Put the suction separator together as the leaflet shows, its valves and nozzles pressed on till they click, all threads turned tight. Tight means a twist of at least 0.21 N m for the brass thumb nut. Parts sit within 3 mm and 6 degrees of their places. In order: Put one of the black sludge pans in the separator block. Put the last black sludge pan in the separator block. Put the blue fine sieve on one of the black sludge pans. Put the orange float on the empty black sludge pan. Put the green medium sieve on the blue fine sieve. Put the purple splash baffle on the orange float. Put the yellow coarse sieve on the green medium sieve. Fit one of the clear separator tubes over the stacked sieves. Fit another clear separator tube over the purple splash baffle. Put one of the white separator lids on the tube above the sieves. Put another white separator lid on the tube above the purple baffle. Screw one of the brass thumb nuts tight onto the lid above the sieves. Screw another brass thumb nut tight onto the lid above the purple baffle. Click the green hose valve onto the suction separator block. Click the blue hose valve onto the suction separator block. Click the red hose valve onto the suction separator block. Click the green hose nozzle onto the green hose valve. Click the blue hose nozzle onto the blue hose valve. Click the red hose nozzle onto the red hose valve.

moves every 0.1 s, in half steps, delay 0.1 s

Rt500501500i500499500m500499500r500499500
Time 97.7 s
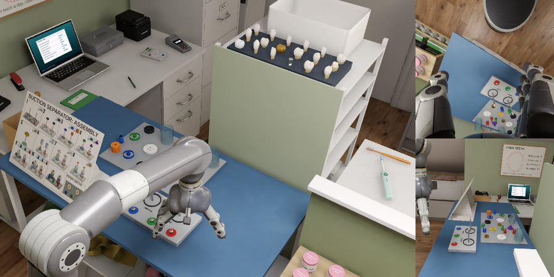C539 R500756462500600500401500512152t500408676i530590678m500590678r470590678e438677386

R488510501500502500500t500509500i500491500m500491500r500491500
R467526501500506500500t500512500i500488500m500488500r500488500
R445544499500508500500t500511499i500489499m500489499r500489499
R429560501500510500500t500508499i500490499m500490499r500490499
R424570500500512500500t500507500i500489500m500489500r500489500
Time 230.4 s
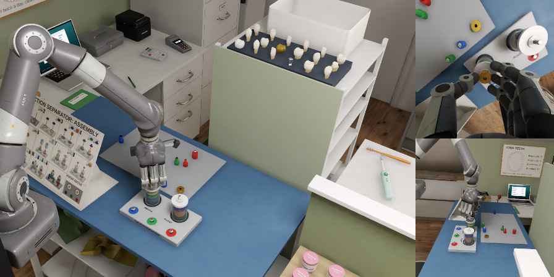C539 R466784542500600500506500400023t500476675i530519677m500523678r470518677e388655535

R500502500500606500500
R502502499500606500500
R500502500500608500500
R500502500500608500500
R502502499500600500500
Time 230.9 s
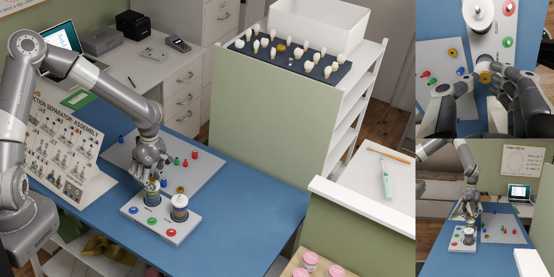C539 R466784542501600500418501443023t500476675i530519677m500523678r470518677e379668547

R500502500501560502500
R500500500501520502500
hold
hold
Rt500505499m500495499
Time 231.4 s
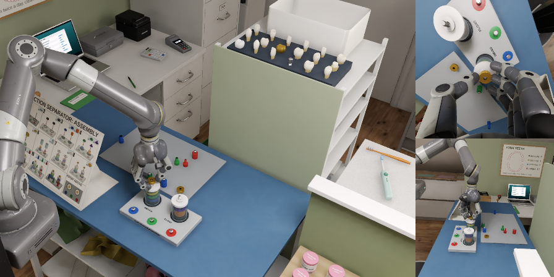C539 R466784542500600501405500468023t500477675i530519677m500523678r470518677e378672550

R499502498t500502500m500498500
Rt500499500i500501500m500501500r500501500
Rt500498500i500503500m500502500r500503500
Rt500496500i500504500m500504500r500504500
R500500500i500504500m500504500r500504500
Rt500497500m500502500
Ri500503501r500505501
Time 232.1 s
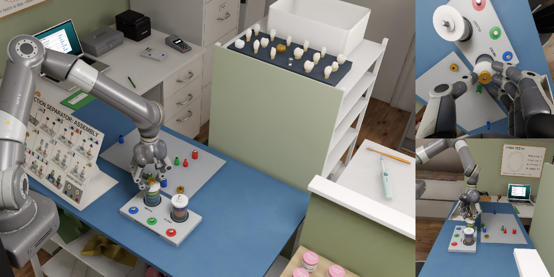C539 R466784542500600501405500468032t500473676i530523677m500527678r470522677e378672550

R500500500500492500500i500503501
R500500500500454500500t500499500i500503501r500504501
R500500500500414500500t500499500
R502500499500398500500
R501500497499394498500i500501500r500501500
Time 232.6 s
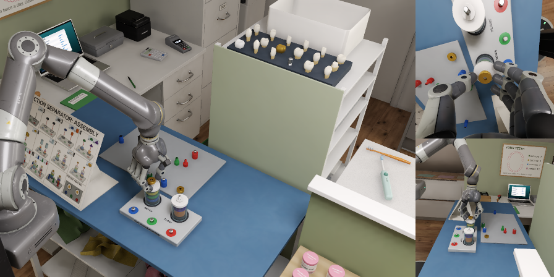C539 R466785542500600500436500423034t500471676i530526678m500528678r470527678e382664544

R500498500499394498500
R498498501500394500500
R500500500500394500500
R502500499500394500500
R500498500500396500500
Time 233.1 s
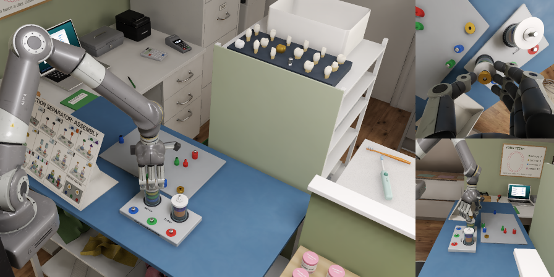C539 R466785541500600500532500405034t500471676i530527678m500528678r470527678e391652532

R498498501500396500500
R499500498500394500500
R500500500500394500500
R500500500500396500500
R500498500500396500500
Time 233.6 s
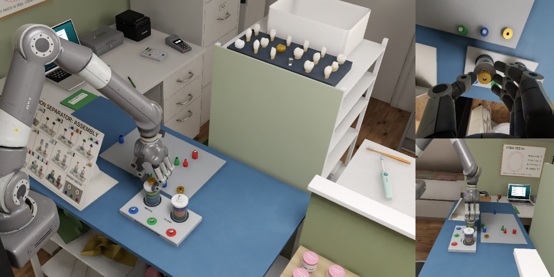C539 R466785542500600500595500468034t500471676i530527678m500528678r470527678e397647522

R500498500500394500500e523488472
R500500500500394500500
R500500500500394500500
R502500499500396500500
R500500500498394501500
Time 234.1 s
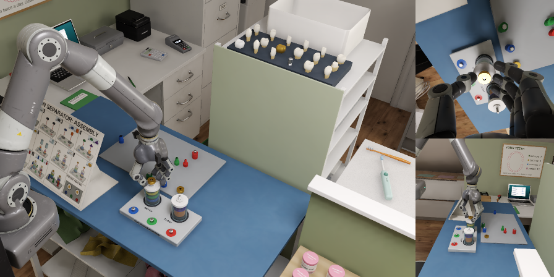C539 R466785542501600500571499571034t500471676i530527678m500528678r470527678e405643512

R500500500498394501500
R500500500500394500500
R499500498500396500500
R499500498500396500500
R500500500500394500500
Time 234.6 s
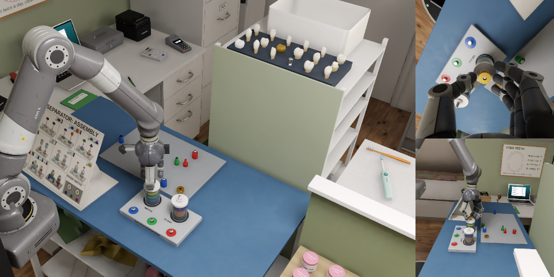C539 R466785541500600500477500597034t500471676i530527678m500528678r470527678e411642504

R500498500500394500500
R500498500500394500500
R500500500500396500500
R500502500500396500500e517502482
R500500500498394501500
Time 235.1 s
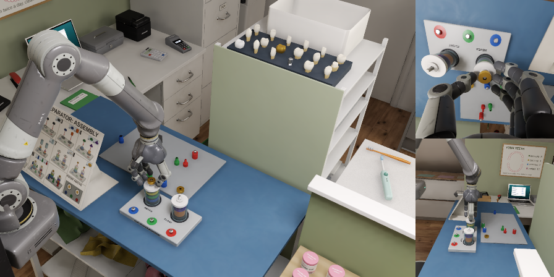C539 R466785541501600500405500531034t500471676i530527678m500528678r470527678e416641498

R500500500498402501500
R500500500500440500500
R500500500
R500500500500498500500
hold
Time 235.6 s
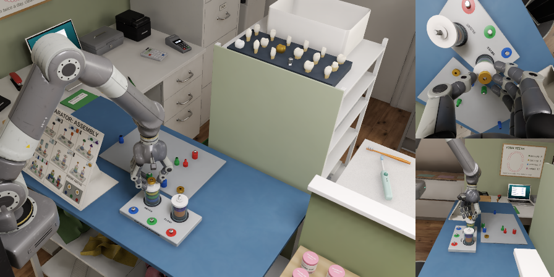C539 R466784542500600500401500484034t500471676i530527678m500528678r470527678e419642495

Rt500504500i500496500m500495500r500496500
Rt500505500m500494500r500495500
Ri500496500m500494500r500495500
Rt500501500i500499500m500499499r500499500
Rt500502499m500498499
Rt500505498i500499499m500496498r500499499
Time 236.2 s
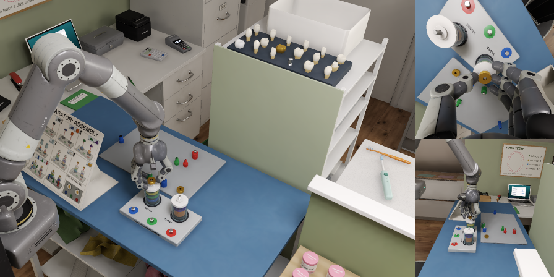C539 R466785541500600500401500485026t500474676i530523678m500524678r470523678e419642495

R500498500500508500500t500508497i500497499m500495498r500497498
R500498500500544500500t500507498r500497499
R500498500500584500500t500507498m500494499r500497500
R498498501502604499500i500498500
R498498501502606499500m500493498
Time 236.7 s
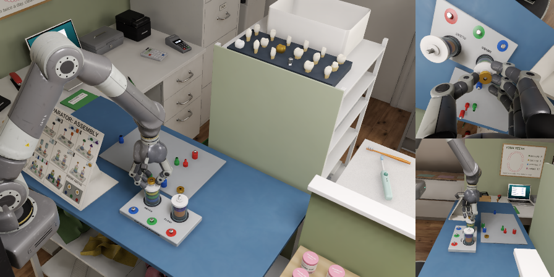C539 R466785541500600500407500538024t500477675i530520677m500524678r470519677e416642498

R498498501500606500500m500492498r500499500
R498500501500606500500t500507498i500499500
R500498500500606500500r500499500e476502529
R500498500500606500500i500499500
R499500503500606500500
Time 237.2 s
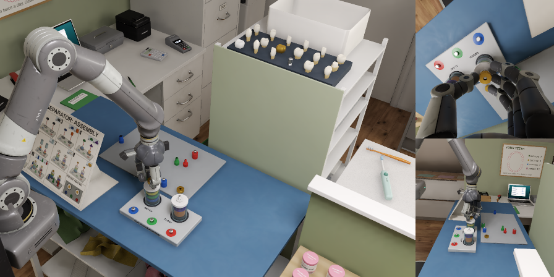C539 R466785541500600500483500599024t500476675i530519677m500523678r470518677e411642505

R501498502500606500500
R501498502500606500500t500508498
R501500502500606500500i500499500r500499500
R501500502500606500500
R501498502500606500500
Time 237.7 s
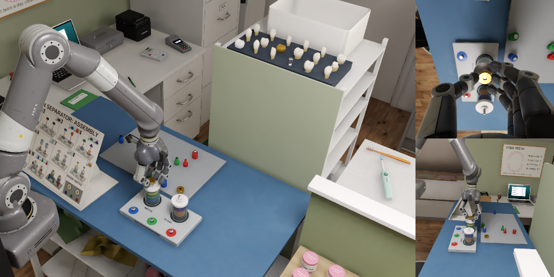C539 R466785541500600500568500573024t500476676i530518677m500523678r470518677e406643511

R501498502500606500500
R503500501500606500500
R502500499500606500500t500507498i500501500r500501500e472514538
R502498499500604500500m500493498
R502500499500606500500t500506498m500494498
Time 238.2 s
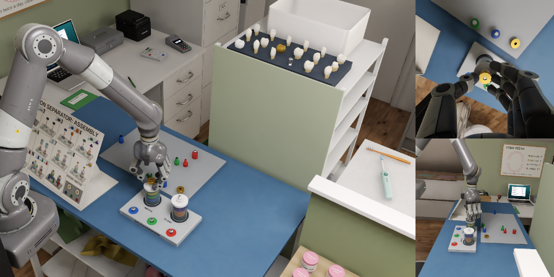C539 R466785542500600500596500471024t500476676i530518677m500523679r470518677e398646521

R502500499500606500500
R502498499500606500500
R502500499497606499500m500493498
R502500499498606501500
R502498499500606500500t500507498
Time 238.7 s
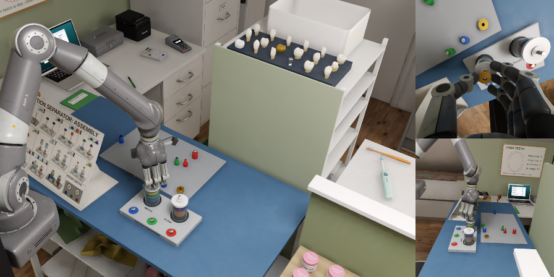C539 R466785542500600500535500406024t500476676i530519677m500523679r470518677e392651530

R502498499500606500500i500499500m500492498r500499500
R499500498500606500500
R499500498500604500500
R499498498500604500500
R499500498500606500500t500506498i500501500m500493498
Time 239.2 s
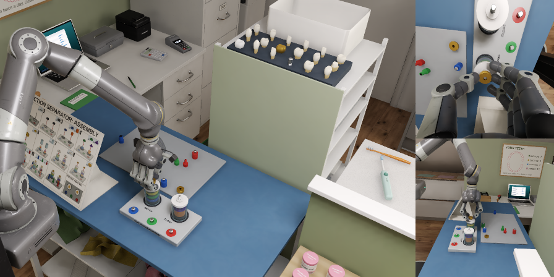C539 R466785542500600501431500428024t500476676i530518677m500524679r470517677e381664544

R499500498500598500500t500505498r500501500
R500498500498560501500m500494498e482540528
R500498500498520501500t500504499
Rm500493498
Rt500506498
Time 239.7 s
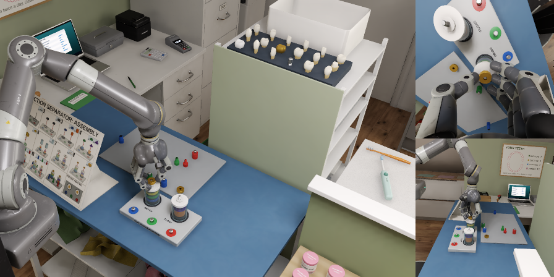C539 R466785542500600500405500467024t500476676i530519677m500524679r470518677e377673550

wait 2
Rt500503499m500496499
Rt500499500m500499500
Rt500498500i500502500m500502500r500502500
Rt500497500i500503500m500503500r500503500
Rt500496500i500505500m500504500r500505500
Rt500496500i500505500m500504499r500506500
Ri500505501m500502499r500506501
Rm500500499
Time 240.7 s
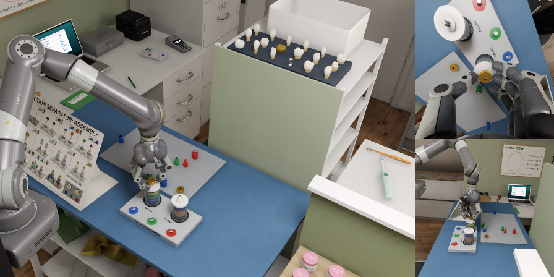C539 R466784542500600500406500467033t500472676i530523677m500528679r470523677e377672550

Ri500503501
hold
R500500500500476500500r500501500
R500500500500434500500
R499500498500404500500
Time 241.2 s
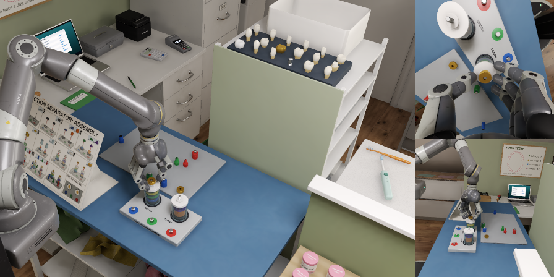C539 R466785542500600500416500446034t500470676i530527678m500528678r470527678e379669548

R499500498500394500500
R500498500500394500500
R501498502500394500500
R500500500500394500500
R500500500500396500500
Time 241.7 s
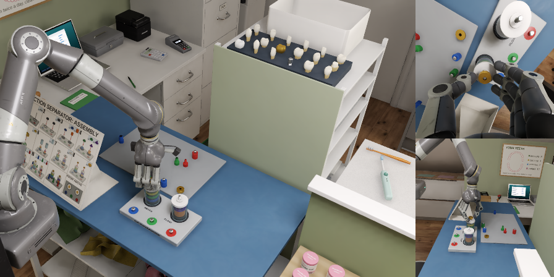C539 R466785541500600500502500400035t500470676i530527678m500528678r470527678e387656536

R500498500501396502500
R500498500501394502500
R500498500500394500500
R500500500500396500500
R500500500500396500500
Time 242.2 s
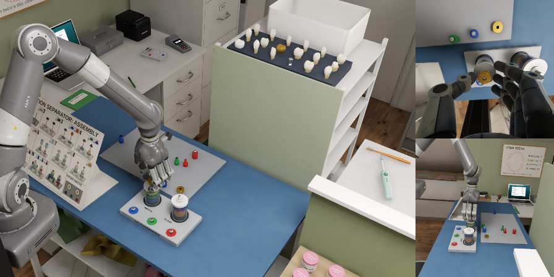C539 R466784542500600500581500441035t500470676i530527678m500528678r470527678e395649526

R500500500500394500500
R499498498500394500500
R499498498500394500500
R500500500500394500500
R500500500501396502500
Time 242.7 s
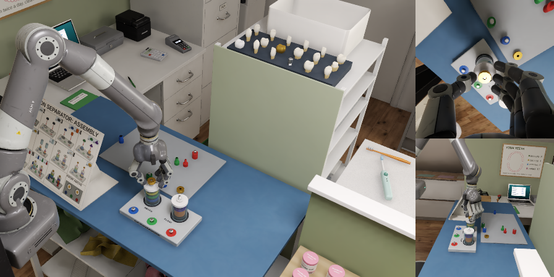C539 R466784541501600500588500547035t500470676i530527678m500528678r470527678e404643514

R500500500500396500500
R500500500500394500500e517496478
R500500500500394500500
R501500502500394500500
R502500499500394500500
